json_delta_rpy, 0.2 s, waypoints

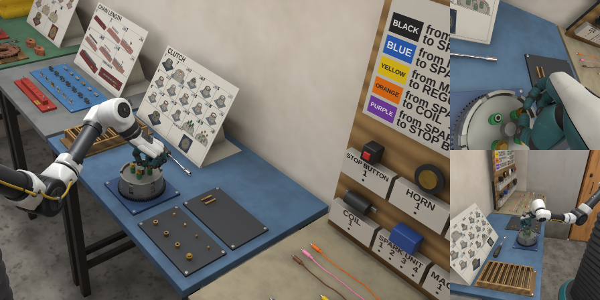R 546 -347 955, -2 7 -100, 31 -95 -8, 0, tips 17 36 106, 19 57 107, 6 45 63, -10 43 56, -22 41 51. Base. Camera -544 -845 1852, 80 20 -57, 28 -96 7

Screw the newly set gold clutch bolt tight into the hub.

{"arm": {"position": {"x": 0.1, "y": 1.1, "z": -1.6}, "rotation": {"roll": -0.3, "pitch": 0.3, "yaw": -23.7}, "thumb": {"thumb_x": 1.8, "thumb_y": 10.1, "thumb_z": -5.6}, "index": {"index_x": 1.1, "index_y": -8.7, "index_z": -4.7}, "middle": {"middle_x": 0.0, "middle_y": -0.5, "middle_z": 0.4}, "ring": {"ring_x": -0.3, "ring_y": -0.5, "ring_z": 0.1}, "little": {"little_x": 0.7, "little_y": -0.8, "little_z": 0.9}}}
